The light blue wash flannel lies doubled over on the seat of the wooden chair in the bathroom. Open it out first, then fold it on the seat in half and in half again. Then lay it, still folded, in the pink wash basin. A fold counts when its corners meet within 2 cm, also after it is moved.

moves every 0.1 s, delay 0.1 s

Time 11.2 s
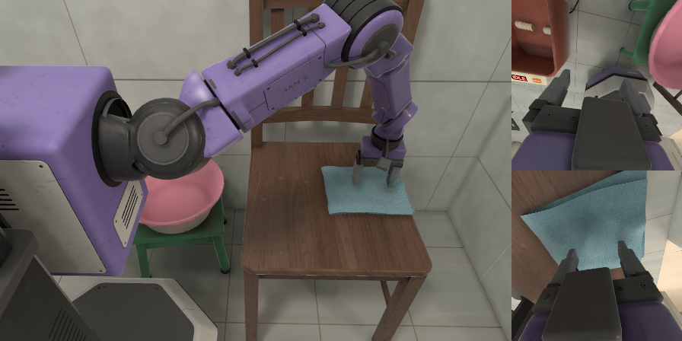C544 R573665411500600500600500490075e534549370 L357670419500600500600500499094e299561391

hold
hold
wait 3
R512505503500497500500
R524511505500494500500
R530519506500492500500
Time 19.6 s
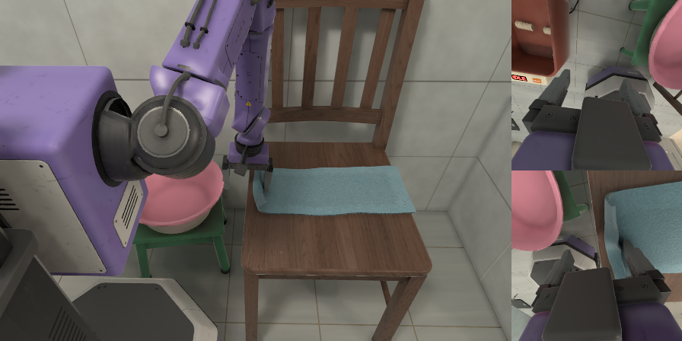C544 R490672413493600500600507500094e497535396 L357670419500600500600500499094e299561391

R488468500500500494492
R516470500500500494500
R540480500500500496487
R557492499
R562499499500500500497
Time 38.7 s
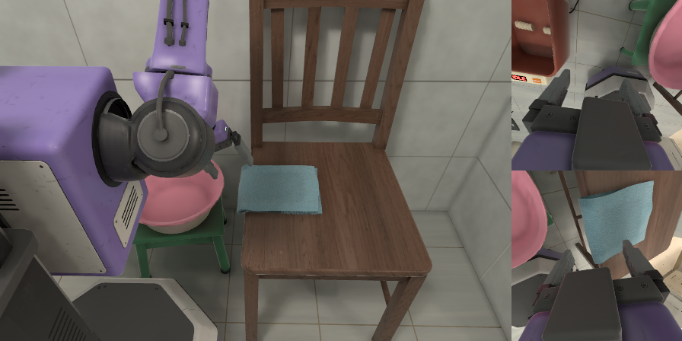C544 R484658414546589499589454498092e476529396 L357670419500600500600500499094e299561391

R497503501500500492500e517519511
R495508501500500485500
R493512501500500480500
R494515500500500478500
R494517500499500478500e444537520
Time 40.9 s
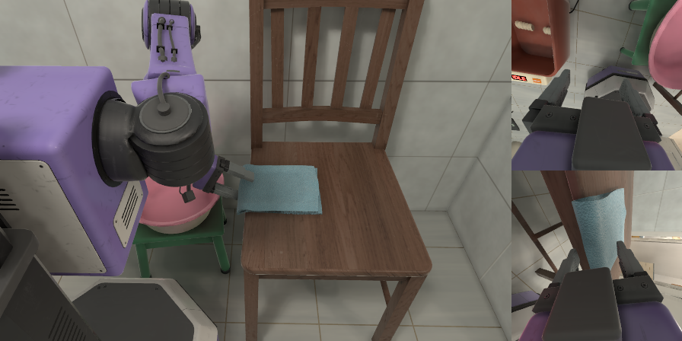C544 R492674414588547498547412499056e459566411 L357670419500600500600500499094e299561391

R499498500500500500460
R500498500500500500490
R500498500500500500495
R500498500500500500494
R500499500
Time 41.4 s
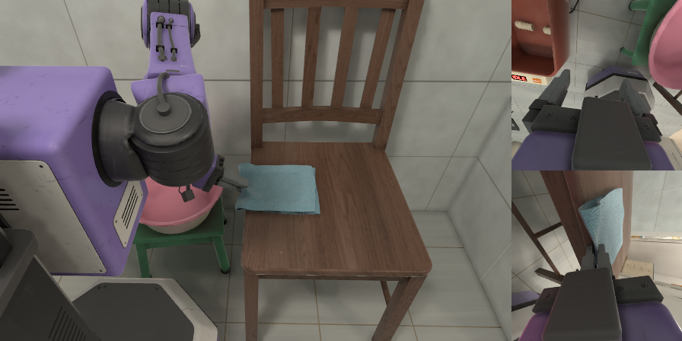C544 R492673414588547498547412499008e459565411 L357670419500600500600500499094e299561391

hold
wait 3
R503494500500500505500
R506488500500500511500
R510481500501500517500
R512477500501500521500e553449488
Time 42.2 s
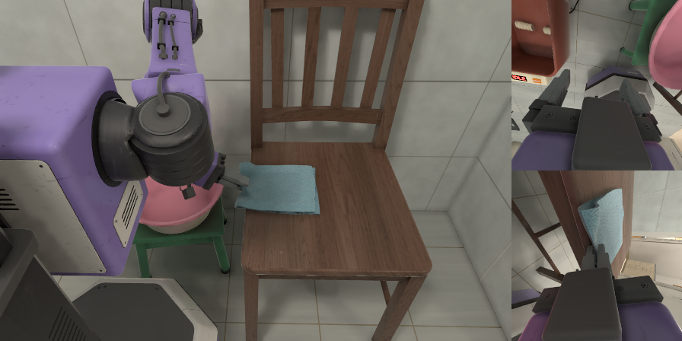C544 R493672414586551498551414499008e462562411 L357670419500600500600500499094e299561391

R514476499501500523500e564448481
R515478499500500524500e571453474
R518482499500500525500
R521485499500500525500
R523488499501500525500
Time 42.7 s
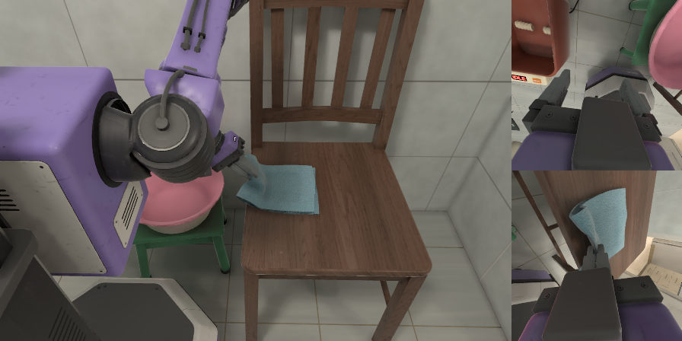C544 R499663414566575498575434498006e487542403 L357670419500600500600500499094e299561391

R524489499501500524500
R524489499501500524490e572492439
R524490499501500524500
R524493499501500524500
R525497499501500524500
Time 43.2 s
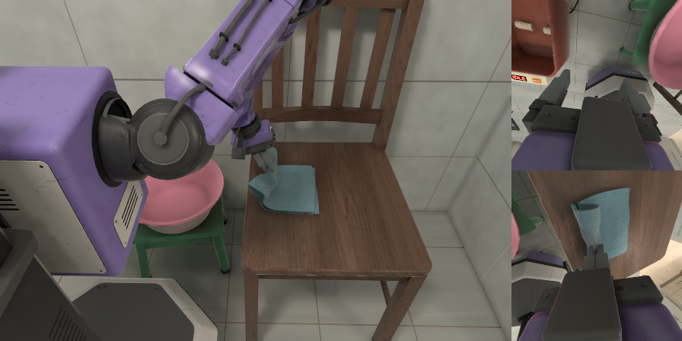C544 R509657414536593499593464498005e518535381 L357670419500600500600500499094e299561391

R525501499501500525500
R526505499500499525500e533522452
R526508499501499525500e524522463
R527509500501499524500e519522471
R527509500501500524500e518527475
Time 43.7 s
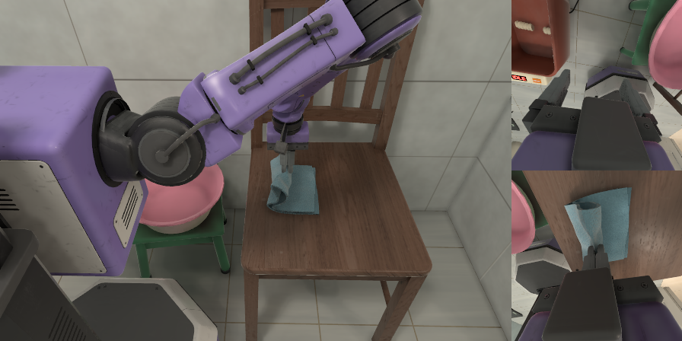C544 R519658413501600500600499497005e535542358 L357670419500600500600500499094e299561391

R527508500501500524500e517531479
R523508499501500521500e513528486
R518506500501499517500e509523493
R510504500501499511500e504512498
Re502506499
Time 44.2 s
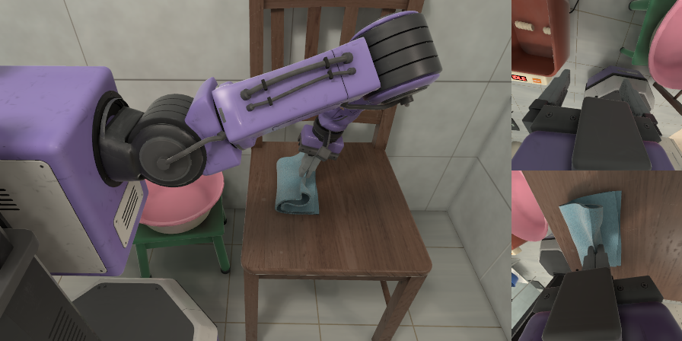C544 R530661413470595501595530497005e541553351 L357670419500600500600500499094e299561391

hold
hold
hold
R501500500500500501500
R505504499500501504500e502507500
R509508498500501507500e503512502
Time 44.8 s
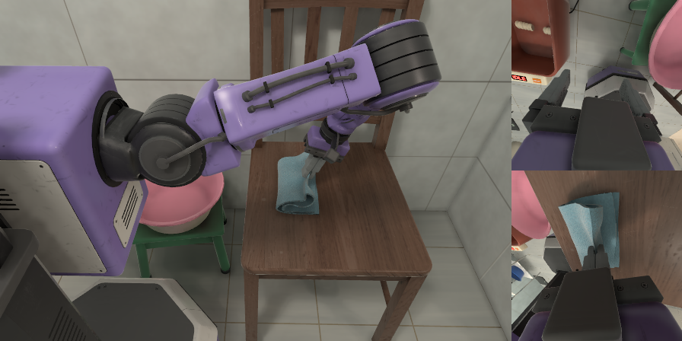C544 R531662413466594501594534498005e542554351 L357670419500600500600500499094e299561391

R513512498500502510500e504518503
R514514499500502511500e504521503
R514515499500501510500e505526503
R513514499501501509535e504524502
R510509499e502514503
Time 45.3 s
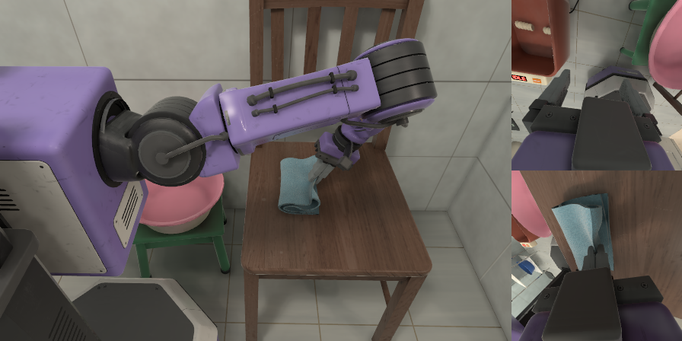C544 R536666413454589501589546496005e543561352 L357670419500600500600500499094e299561391

R506502499e500503503
R502496500e498493505
R501492500500500499503e497488506
R504486500499500496500e493475511
R507480500499500491500e488462515
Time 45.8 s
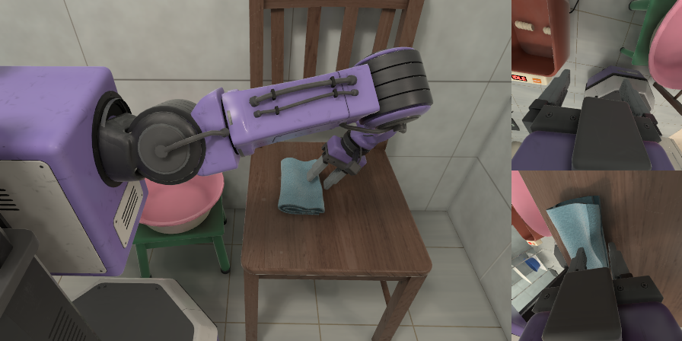C544 R538667413450587502587550496043e543563353 L357670419500600500600500499094e299561391

R508476500499500486500e481450519
R504477500499500483504e476448521
R496484499499500481500e472450523
R488491500499500479500
R483497500499500478500
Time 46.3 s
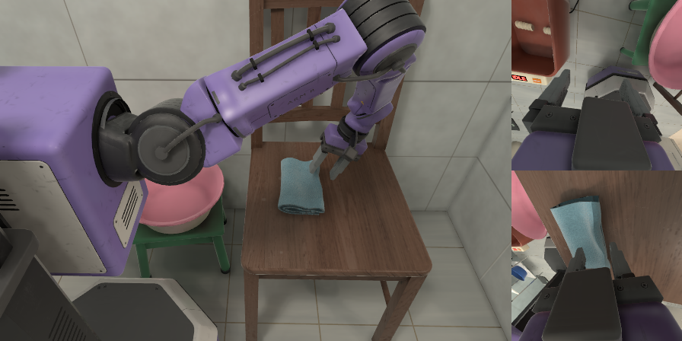C544 R540659413467594501594533496047e536545360 L357670419500600500600500499094e299561391

R481498500499500478503
R482499500499500481500
R485499500499500484500
R490500500
hold
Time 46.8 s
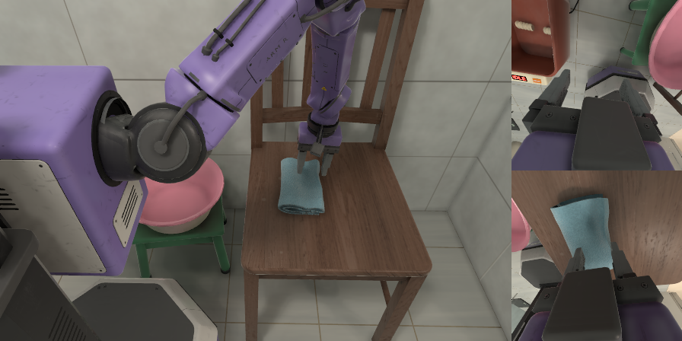C544 R533658413496600500600504495050e519530374 L357670419500600500600500499094e299561391

hold
hold
hold
R511501492
R522503484
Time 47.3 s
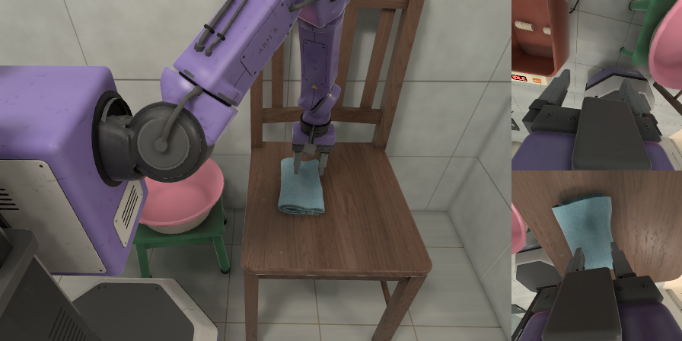C544 R532658413500600500600500495050e516529377 L357670419500600500600500499094e299561391

R535506474
R542508469500500499500
R544512468
R541516469
R529523476
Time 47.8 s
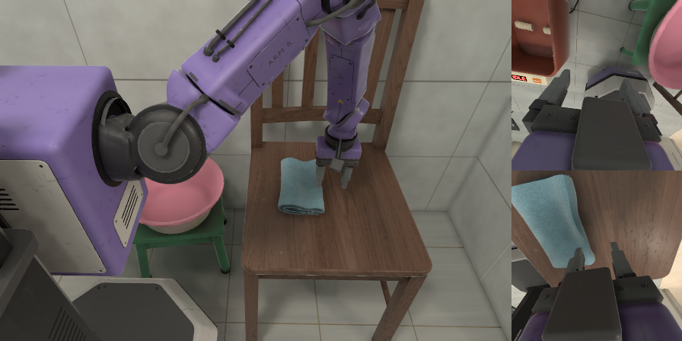C544 R547661402500600500600500495050e524532370 L357670419500600500600500499094e299561391

R517528484
R505529492
R497526496
R491517498
R487509499
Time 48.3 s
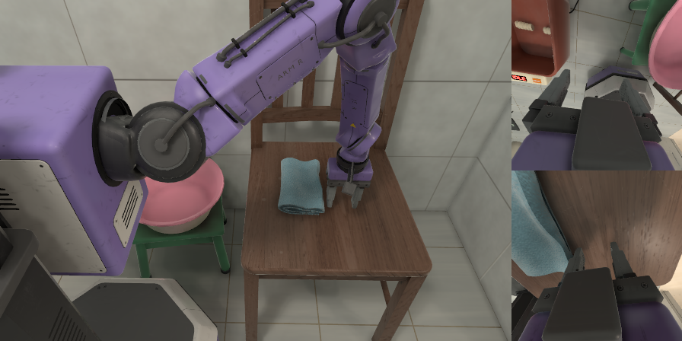C544 R552672397500600500600500495050e530540369 L357670419500600500600500499094e299561391

R484502500
R485499501
R494492501
R503484502
R505472505
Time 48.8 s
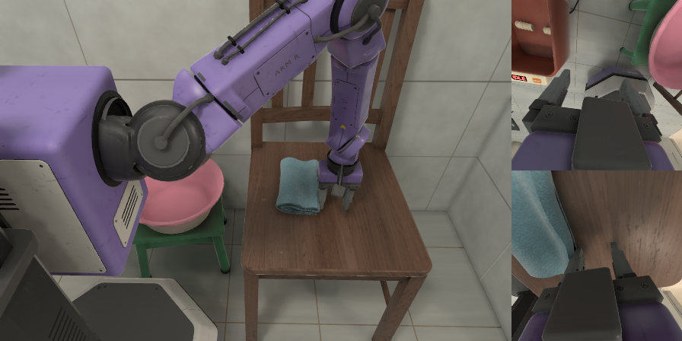C544 R547672397501600500600499495050e528540372 L357670419500600500600500499094e299561391

R499465509
R486468516
R474477522
R465488527
R462494528
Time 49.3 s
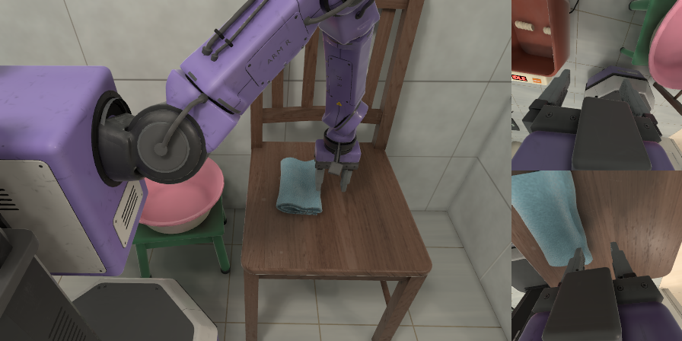C544 R543661402501600500600499495050e523531370 L357670419500600500600500499094e299561391

R465497526
R471498521
R481499513
hold
hold
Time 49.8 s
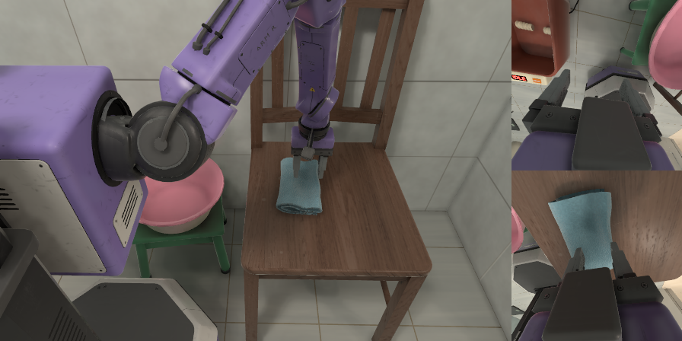C544 R531660411501600500600499495050e515529378 L357670419500600500600500499094e299561391

hold
hold
R497503498500500496500
R494507495500500491500
R491510493499501487500
R490512492499501486500
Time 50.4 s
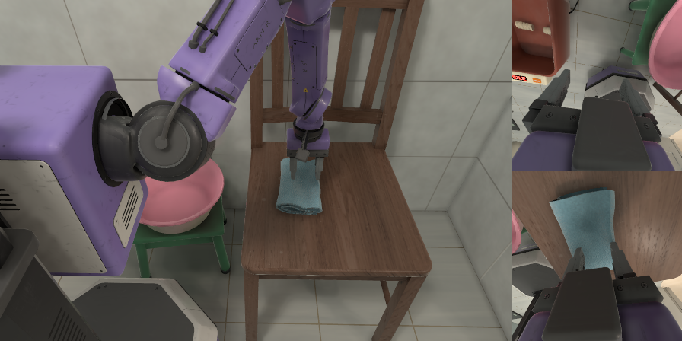C544 R529661411506600500600494495050e511529381 L357670419500600500600500499094e299561391

R491516493499501488500
R492520495500500491500
R492518497
R491513499
R490507501500500499500
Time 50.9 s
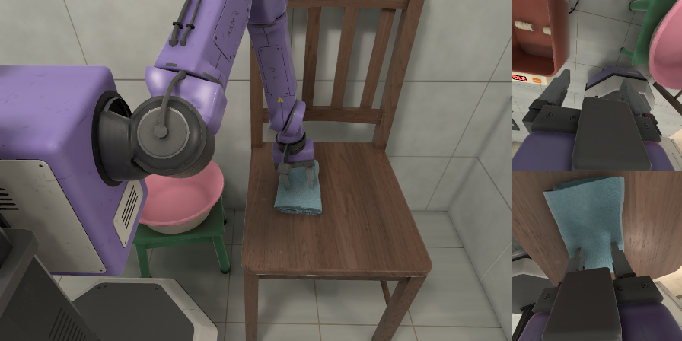C544 R526668408520598499598480494050e494533396 L357670419500600500600500499094e299561391

R491502501500500500500
R494492501500500503500
R498483502500500507497
R503481505501500511500
R507484508501500513500
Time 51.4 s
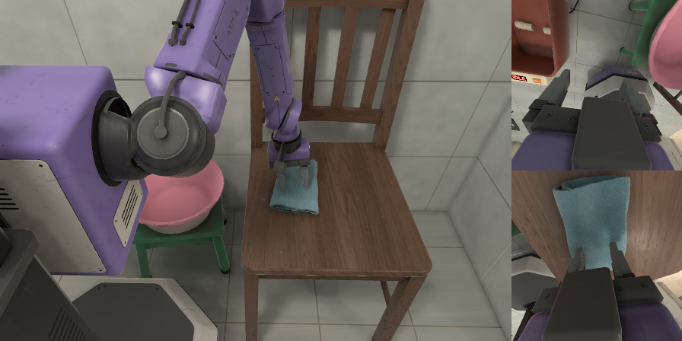C544 R523666409516599499598484494047e494532395 L357670419500600500600500499094e299561391

R510490511501500513500
R510494511501500512500e546505467
R507497508e532506478
Re517504488
hold
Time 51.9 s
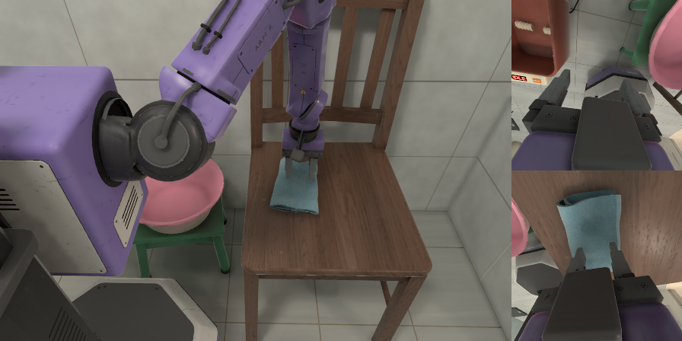C544 R526662413500600500600500494047e513530381 L357670419500600500600500499094e299561391

hold
hold
hold
R500500500500489500525
R500500500500476500500
R500500500500461501500
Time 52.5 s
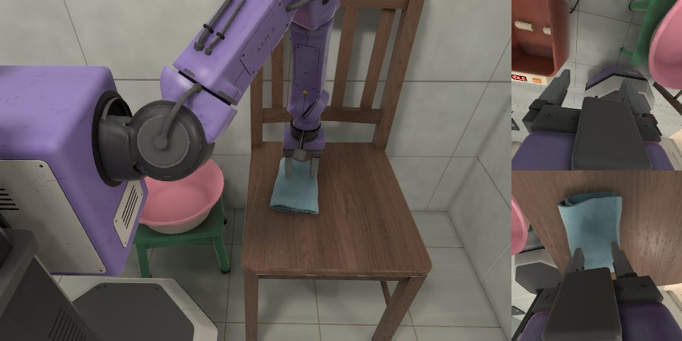C544 R527662413500600500600500500067e514530380 L357670419500600500600500499094e299561391

R500500500500451500500
R500500500500445500500
R500500499500443500500
R500500500500442500500
R501500500500443500500
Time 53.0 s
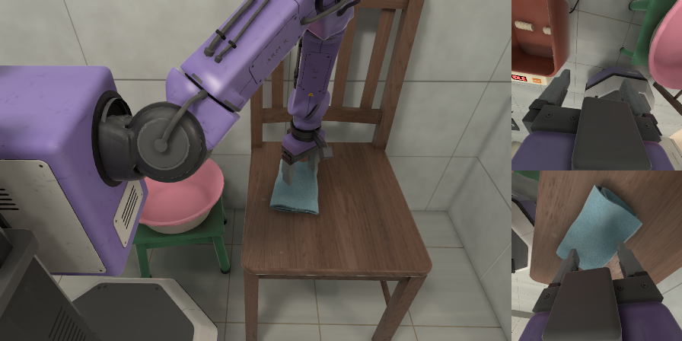C544 R527662413499600500575500566072e521532375 L357670419500600500600500499094e299561391

R501500500500449500500
R500501500500457500500
R500506500500470500500
R500512500500480500500
R501518500500488499500
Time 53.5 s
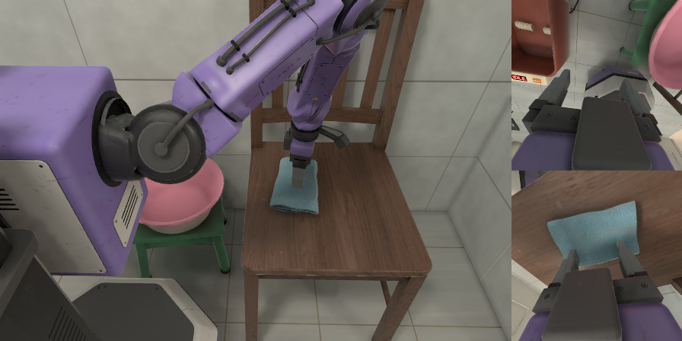C544 R527663413499600500522500598072e528536368 L357670419500600500600500499094e299561391

R501522500500492499500
R501522500500495500500
R500520500500499500500
R500513500500509500500e500509508
R500507500500521500500
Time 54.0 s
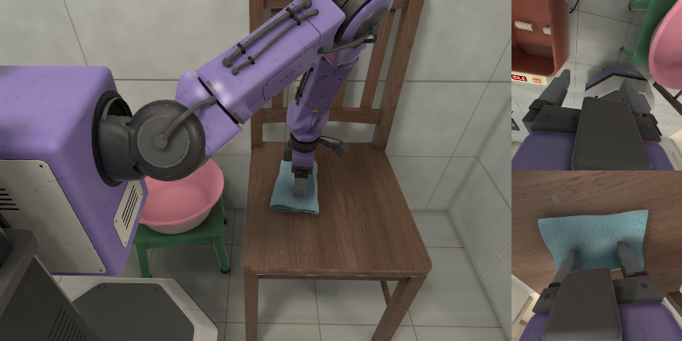C544 R527671413500600499513501599072e530542372 L357670419500600500600500499094e299561391

R500503500500535500500
R500502499500545500500
R500502499500551500500
R500502499500553500500
R500502499500554500500
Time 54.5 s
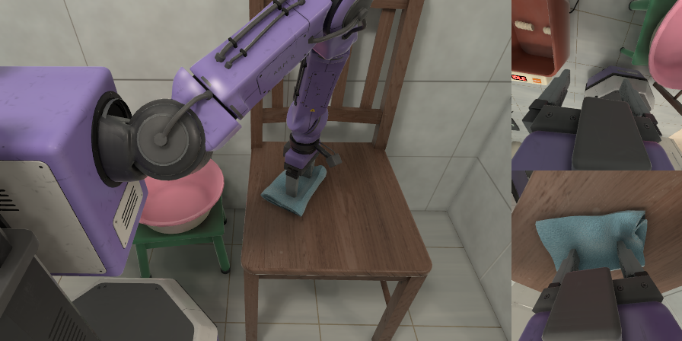C544 R527672413500600500561500579072e526541377 L357670419500600500600500499094e299561391

R500502500500554500500
R500502499500555500500
R501502499500555500500
R501502499500555501500
R500502499500554501500
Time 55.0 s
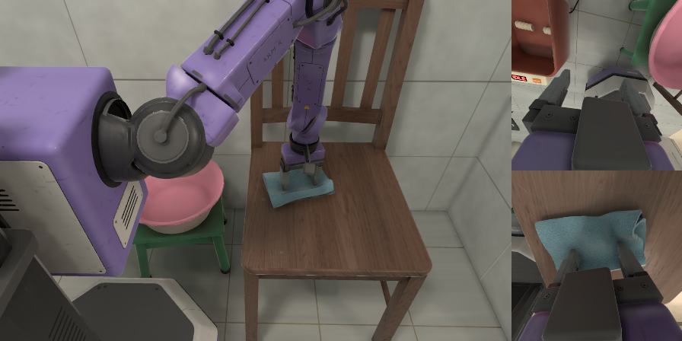C544 R527672413500600500599500516072e518538384 L357670419500600500600500499094e299561391

R500502500500554501500
R500502500499555500500
R500502500499555500500
R500502499500555500500
R500502499500554500500
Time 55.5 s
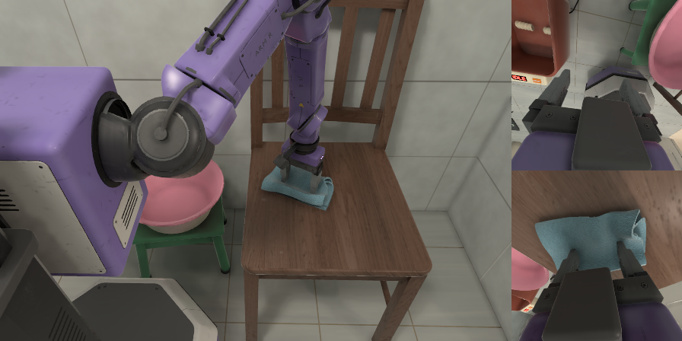C544 R527672413500600500582500443072e513538388 L357670419500600500600500499094e299561391

R500502499500554500500
R501502500500554500500
R501502500500554500500
R501502500500548500500
R499502500500540501500
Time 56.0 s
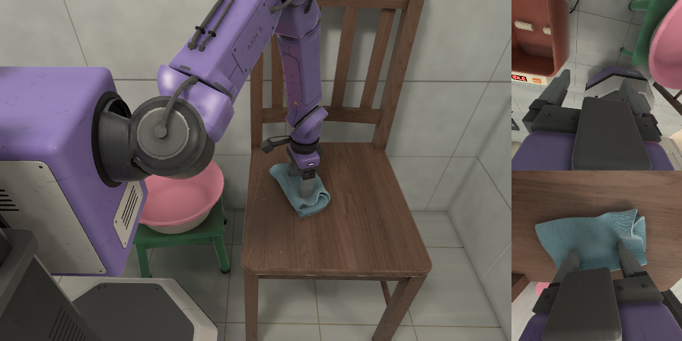C544 R527672413500600500522500402072e508538392 L357670419500600500600500499094e299561391

R490502500500526501500
R480502500
R469502500500506500500
R461502501
R456502501
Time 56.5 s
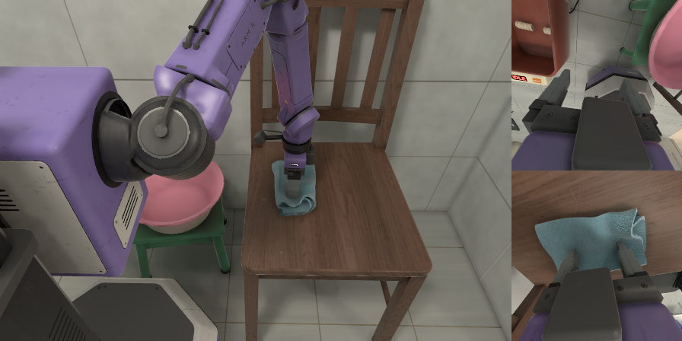C544 R521672413500600500493500400072e503537394 L357670419500600500600500499094e299561391

R453502501
R453502500
R454502500
R459502500
R466500500
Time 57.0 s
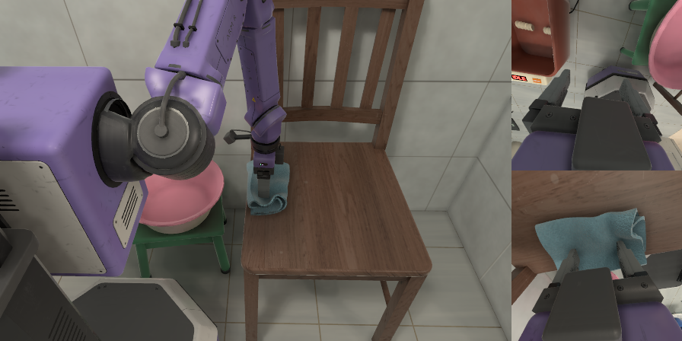C544 R503672413501600500492500400072e492535398 L357670419500600500600500499094e299561391

R478489500
R488476500
R495467500
R499466500500498500500
R500476500500487500500
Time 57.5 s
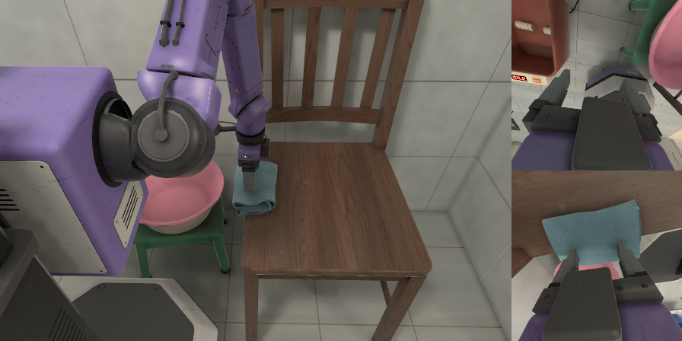C544 R495664413500600500492500400072e484529396 L357670419500600500600500499094e299561391

R500487500500473500500
R500496500500457500500
R500499500500444500500
R500500500500437500500
R500500500500433500500
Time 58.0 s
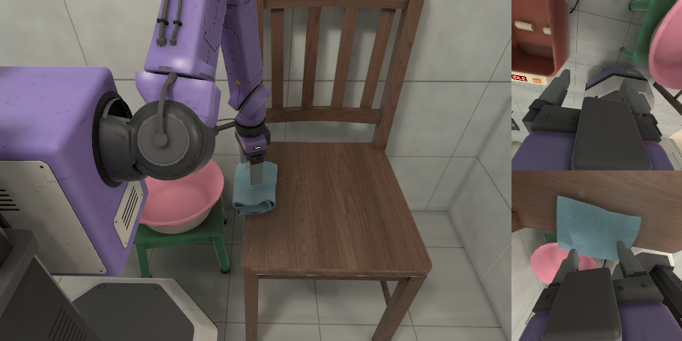C544 R495660413500600501542500409072e484524391 L357670419500600500600500499094e299561391

R500500500500433500500
R500500500500434500500
R500500500500441500500
R500500500500452500500e515501495
R500500500500469500500
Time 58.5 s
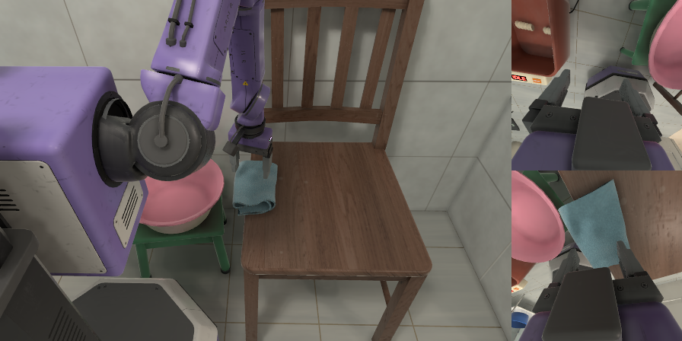C544 R495660413500600500598500478072e491524389 L357670419500600500600500499094e299561391

hold
hold
hold
hold
R496499500499500495504
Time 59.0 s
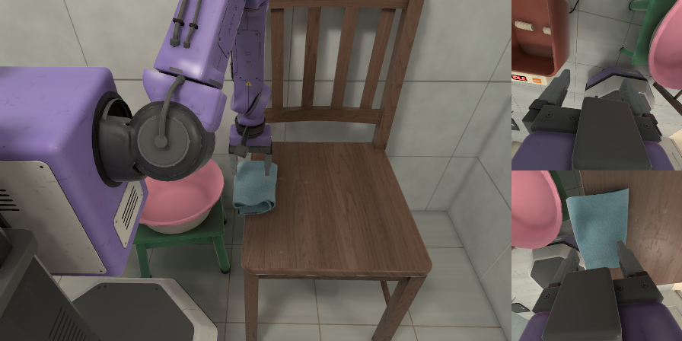C544 R495660413500600500600500498072e494525388 L357670419500600500600500499094e299561391

R492498500499500490510
R488496500499500484500
R486496500500500482500
R489497500500500486500e439503506
R493499499500500492500e473502502
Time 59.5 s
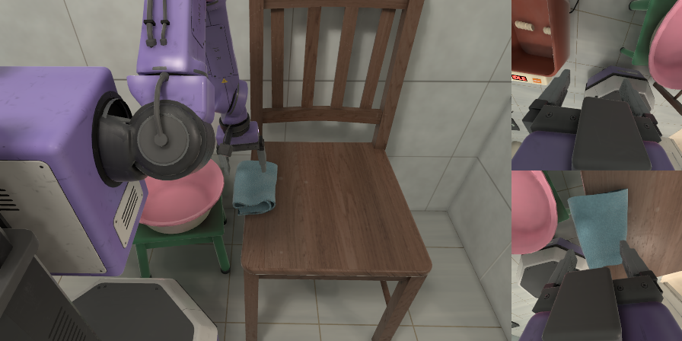C544 R491659414517599500599483498082e474524392 L357670419500600500600500499094e299561391

Re502500500
Re515498499
Re521498499
Re525498498
Re529499498
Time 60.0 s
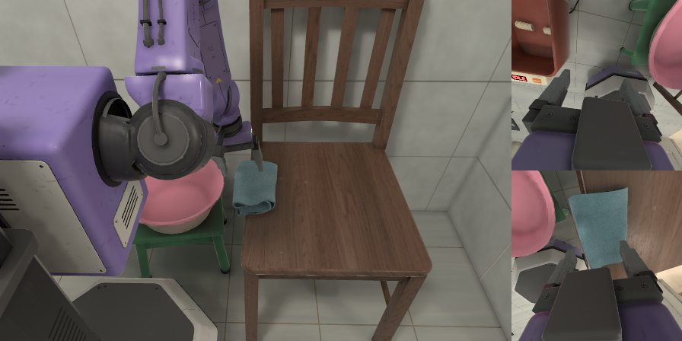C544 R490658413521598499598479498082e471524392 L357670419500600500600500499094e299561391

R499500501500500498506e520500499
R494498501500500491500e487502502
R489497501500500484504
R485497500499500479500
R486498499499500479500e444513504
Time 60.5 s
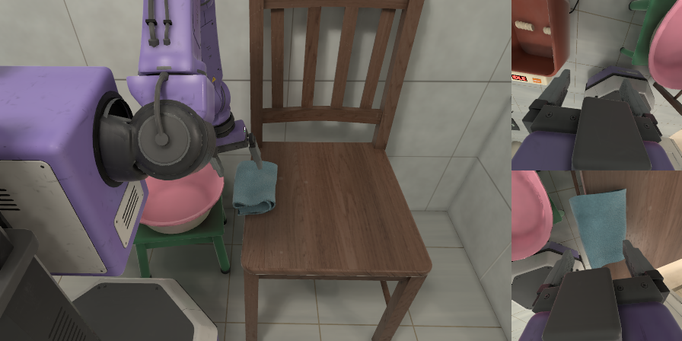C544 R488658414531595499595469498092e472524392 L357670419500600500600500499094e299561391

R490500499e477509505
R496501500500500493500e510505506
R499500500e533502507
R500500500e544502507
Re549504506
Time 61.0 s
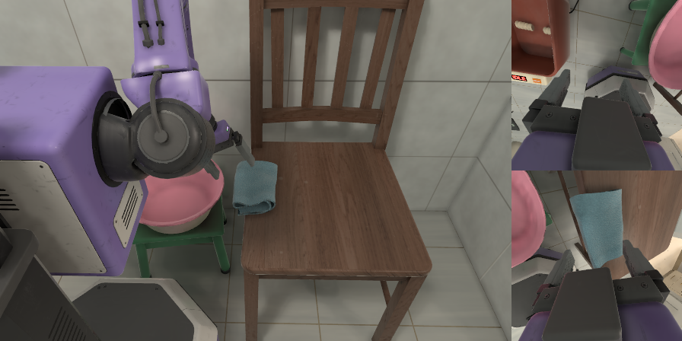C544 R485658413546589499589454499092e463527394 L357670419500600500600500499094e299561391

Re551508505
R499502501500500496500e532512508
R497505501500500489500e496517514
R496509500500500482500e464523518
R494513500500499479500e451531520
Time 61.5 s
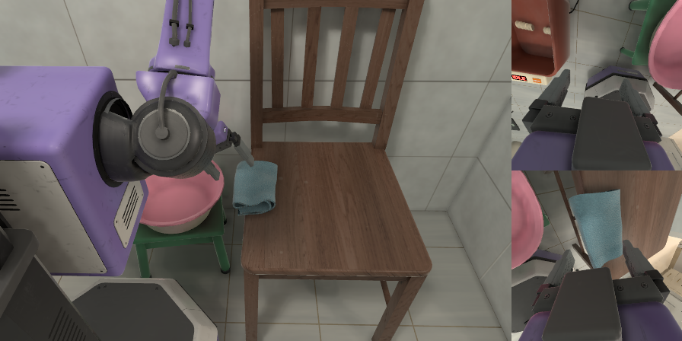C544 R485659414552586499586448499092e478531398 L357670419500600500600500499094e299561391

R495515500499499477500e450537519
R495516500499500477500e455541517
R497517500500500477500e464545516
R500518499500500478500e472548514
R508518499500499481500e486547513
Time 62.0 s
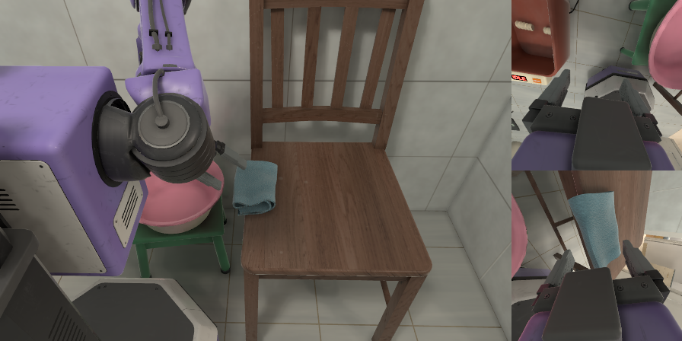C544 R483665414577564498564423499092e459546405 L357670419500600500600500499094e299561391

R518519499500499485500e504543513
R525518499500500489500e515537512
R527517499500500492500e514530509
R522512500500500495500
R513507500
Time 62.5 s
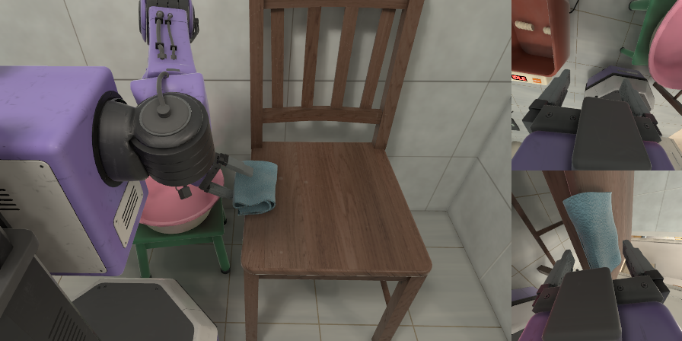C544 R491672413588548498548412499092e459562411 L357670419500600500600500499094e299561391

hold
hold
hold
R500499500500500500460
R500498500500500500460
R500498500500500500460
